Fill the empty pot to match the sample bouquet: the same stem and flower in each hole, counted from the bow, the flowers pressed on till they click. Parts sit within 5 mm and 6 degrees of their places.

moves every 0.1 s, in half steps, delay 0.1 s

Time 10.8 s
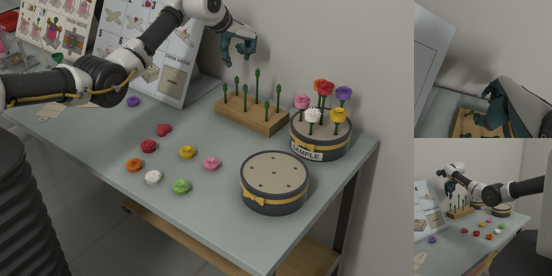C538 R514648521501600503585498553026t515519624i515576626m506544575r490540566l478539560e436620453

R495494494494498501500
R496494495
hold
hold
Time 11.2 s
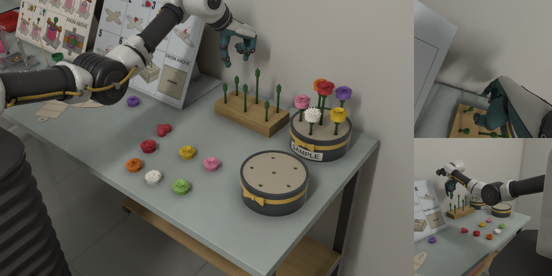C538 R513648520500600500584500554026t515519624i515576626m506544575r490540566l478539560e436619454

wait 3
R497496498
hold
hold
R496516499t500501501i500496500
R495536497t500504501i500494500
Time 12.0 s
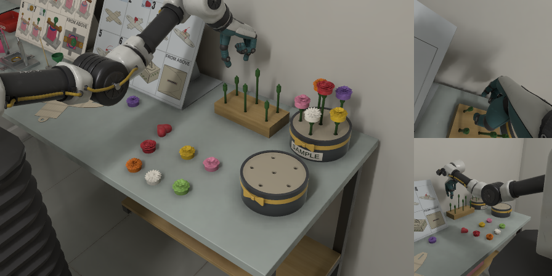C538 R513648520500600500584500554026t515519624i515576626m506544575r490540566l478539560e436619453

R495548497t500504500i500493500
R497544498t500506500i500493500
R497540498t500506500i500493500
R497534498t500505500i500493500
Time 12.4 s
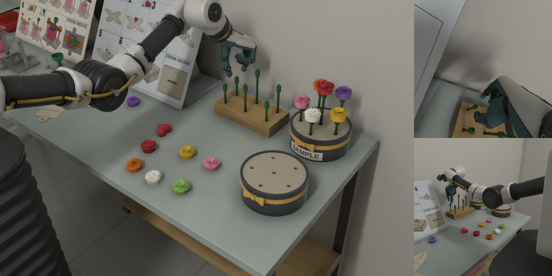C538 R513656520500600500584500554018t515523625i515569626m506544575r490540566l478539560e435623452

R496518499t500505500i501493500
Rt500505500i501493500
R496498499t500505500i501493500
Rt500506500i501493500
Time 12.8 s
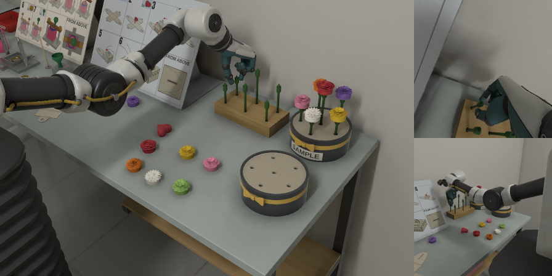C538 R513662520500600500584500554007t515529625i516560626m506544575r490540566l478539560e435625451

Rt500506499i501493499
Rt500503499i500495498
Rt501507497i501491496m500500497r500500498l501501498
Rt501509497r500500497
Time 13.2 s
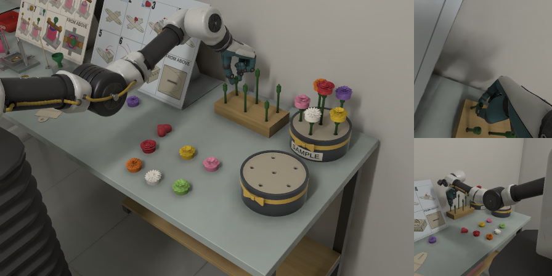C538 R513662519500600500584500554003t515532625i516555626m506544575r490540566l478539560e435625451

Rm500500497l501500497
Ri501492498m500500497r500500497l500500498
Rm500500497r500500497l500500498
R498484499
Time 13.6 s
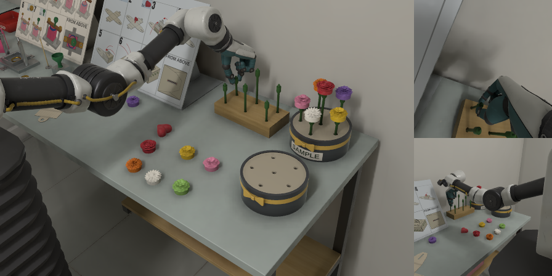C538 R513662519500600500584500554002t515533624i516555626m506544571r490540563l479539557e435625451

R498462499i502491497m500500497r500500497l500501498
R497438500
R496424499m500500497r500501498l500501498
R495410494500504500500
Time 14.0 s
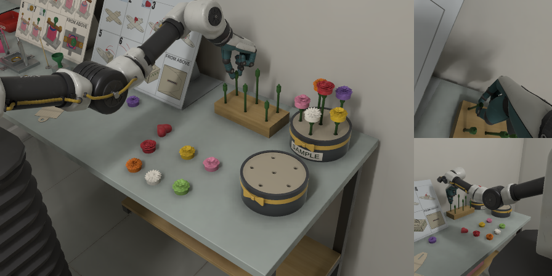C538 R513656519500600500584500554002t515533624i517555626m506544567r491540559l479540554e435623452

R492396484500508500500
R485408460500512500500m500501499r499501499l500500499
R475450425500516500500
R472486399499518502500
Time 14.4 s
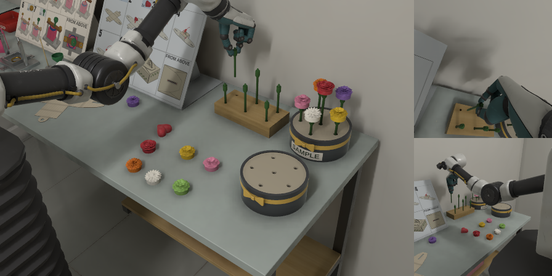C538 R512637516500600501587499550002t515533624i517555626m506544565r490541558l478541553e436620453

R475502387499518502500
R483506382497518500500
R488510379497520500500
R493508379499522502500
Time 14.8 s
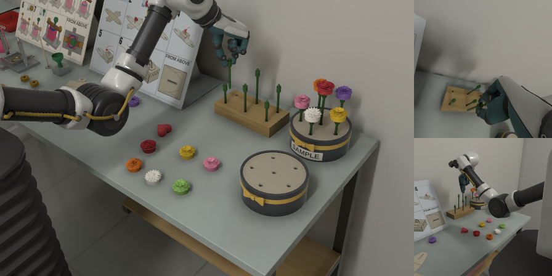C538 R507636495500600501592500539002t515533624i517555626m506545565r490542558l478541552e435634443

R497506380499522502500
R504506380499520502500
R510508379497520500500t502508498r500501499
R514506380498520499500
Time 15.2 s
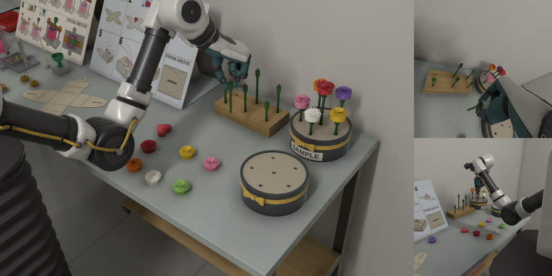C538 R507638470500600501597500525002t515533624i517555626m506545565r490542558l478541552e440644426

R518506382500520500500
R523504389500518500500
R529504398499514502500
R528508417499512502500
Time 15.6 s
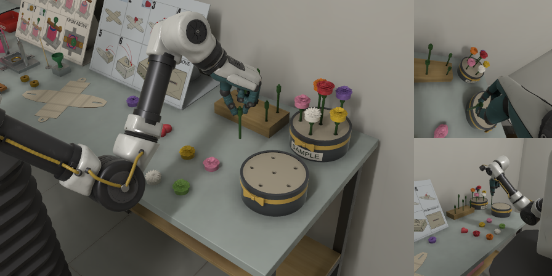C538 R512640446500600500599500511003t515532624i517555626m506545565r490542557l478541552e448646399

R520516445500508500500
R511518471500506500500
hold
R498500499
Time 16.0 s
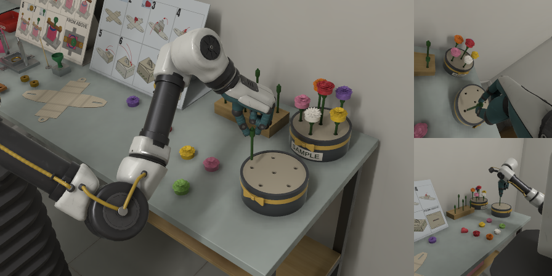C538 R517644434500600500600500505003t515532624i517555626m506545565r490542557l478541552e452640378

hold
hold
hold
R499500502
R499506502
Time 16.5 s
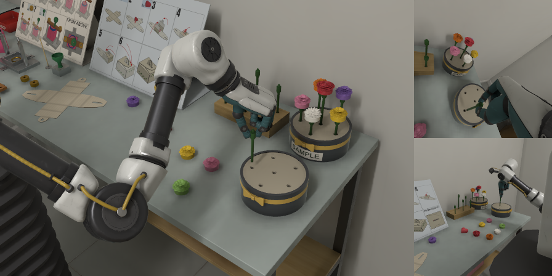C538 R517644433499600500600501504003t516532624i517555626m506545565r490542557l478541552e452640378

R497508500
R497508500
R497508500
R497508500
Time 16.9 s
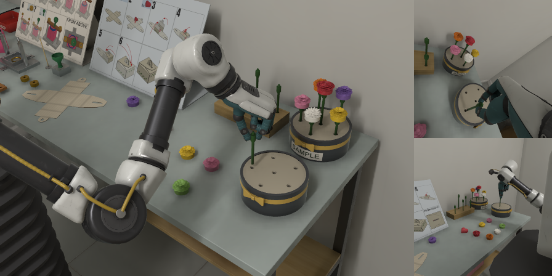C538 R517646434500600500600500504003t516532624i517555626m506545565r490542557l478541552e451641377

R497506500
R497504500
R497504500
R497504500
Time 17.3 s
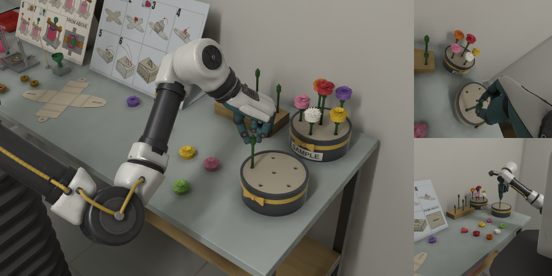C538 R517648434500600500600500504003t516532624i517555626m506545565r490542557l478541552e451642377

R497506500
R497508500
R497510500
R497508500
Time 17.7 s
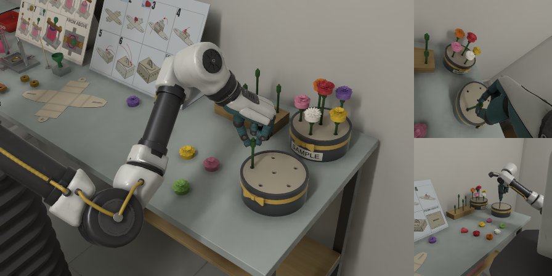C538 R517650434499600500600501504003t516532624i517555626m506545565r490542557l478541552e450642377

R497508500
R497508500
R497508500
R497508500
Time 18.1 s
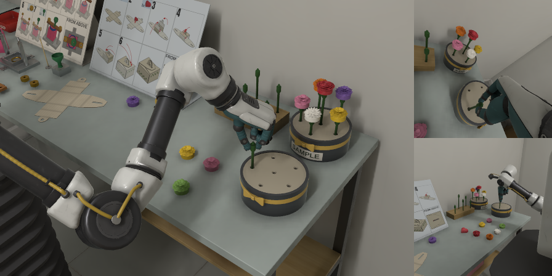C538 R517653434499600500600501504003t516532624i517555626m506545565r490542557l478541552e449643376

R497508500
R497508500
R497508500
R497510500
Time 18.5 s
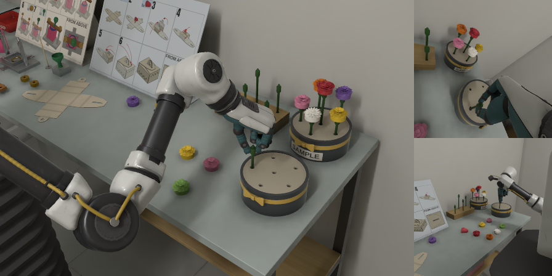C538 R517655434500600500600500504003t516532624i517555626m506545565r490542557l478541552e448644376

R497508500
R497508500
R497506500t502508498
R497496500
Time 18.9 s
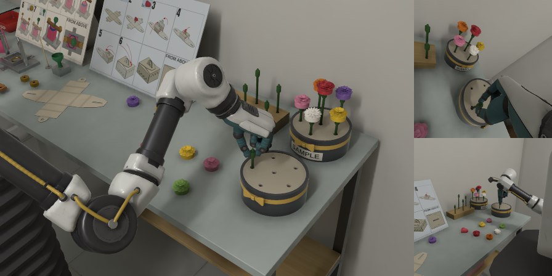C538 R517658434500600500600500504003t516532624i517555626m506545565r490542557l478541552e447645376

hold
hold
hold
hold
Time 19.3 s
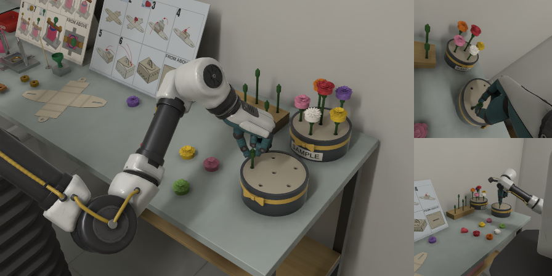C538 R517658434499600500600501504003t517532624i517554626m506545565r490542557l478541552e447645376

hold
R497494500t501507499i501493498
R497490500t500503499i500497499
R497472500t500499500i500501500
R499450502t500497500i500503500
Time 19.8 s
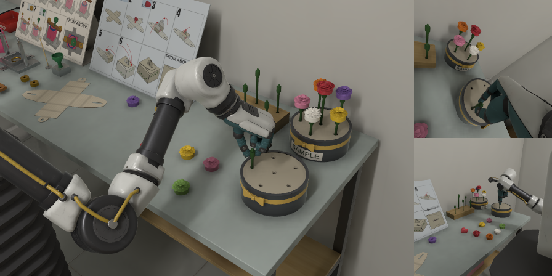C538 R517657434499600500600501504003t517532625i517555626m506545565r490542557l478541552e447645376

R499430509t500496500i500505500
R498426523t500487499i499517499m500500502r500500502l500499502
R499448556t499490499m500501504r500500504l501498503
R499476590t499495500i499511500m500499506r500499503l501499505
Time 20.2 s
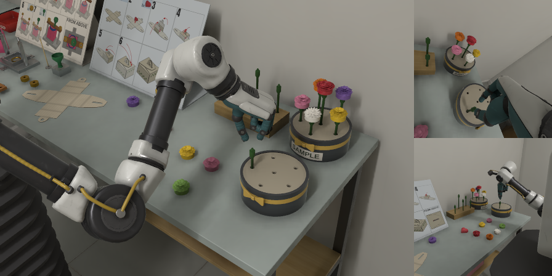C538 R517646436500600500600500504013t516526625i517562626m506545565r490542558l478541553e451642382

R497494614i499504500m500499505r500499502
R497498621i499501500m500499504r500498504l500500503
R497498621500500497500m500499503
R498498619m500500502r500499503l500500502
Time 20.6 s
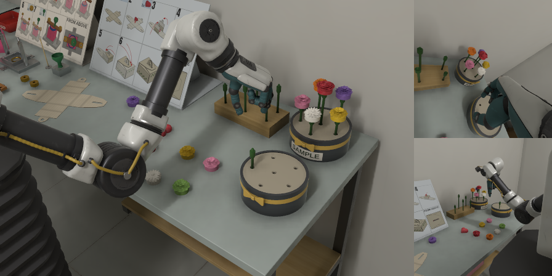C538 R517643456499600500600501504023t516520625i515573625m506544572r490541562l479539558e446644415

R498498616m500500502r500500502
R498500616
R499500612
R499500605
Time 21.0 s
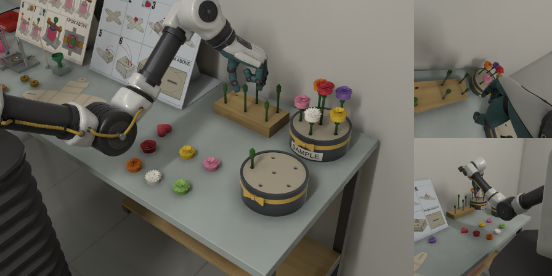C538 R517644480500600500600500504023t516520625i515573625m506543574r490540565l478539560e439637437

R499506578
R497516549
R498516520
R498506506
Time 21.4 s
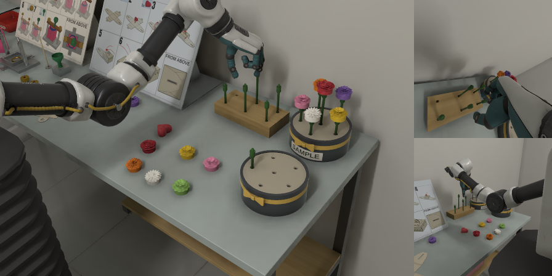C538 R517646497500600499600500504023t516520625i515573625m506543574r490540566l478539560e437628448

hold
hold
R496516499t500504500i500496500
R496536499t500506500i500495500
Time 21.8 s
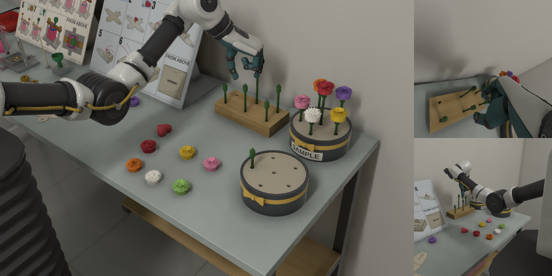C538 R517647498500600500600500504023t516520625i515573625m506543574r490540566l478539560e436628448

R496544499i500495500
R497534500t500505500i500495500
R497518500t499505500i500495500
Rt499505500i500495500
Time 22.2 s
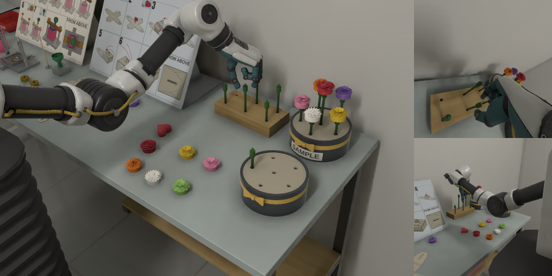C538 R517655498500600500600500504014t516527625i515568626m506543574r490540566l478539560e435631446

R497498498t499505500i500494500
Rt500505500i500494500
Rt500505500i500494500
Rt500505500i501494500
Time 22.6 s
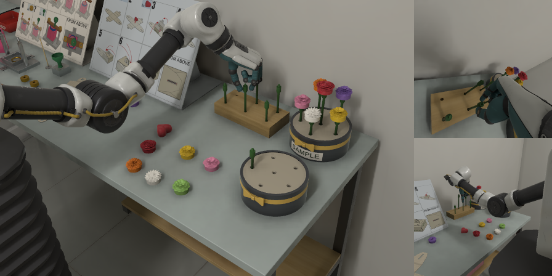C538 R517656498500600500600500504004t515533625i515561626m506544574r490540566l478539560e435632446

Rt500501499i500498499
Rt501506498i501494498m500500499r500500499l501500499
Rt501508497i501492497m500500497r500500497l501500497
hold
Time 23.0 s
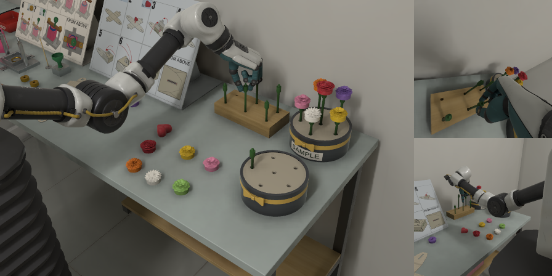C538 R517656498500600500600500504002t515534625i516558626m506544574r490540565l479539559e435632446

Rt501508498m500500497r500500497l500500497
R497484500m500500497r500500497
R497464500m500500497l500500498
R496442499m500500497r500501497l501501498
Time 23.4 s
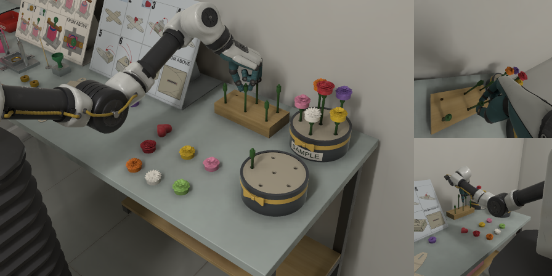C538 R517655498500600500600500504001t515535624i516558626m506544570r490540561l479539556e435631446

R497428498
R502432477m500500497l500501498
R513446438
R519466405m500500497r500501499
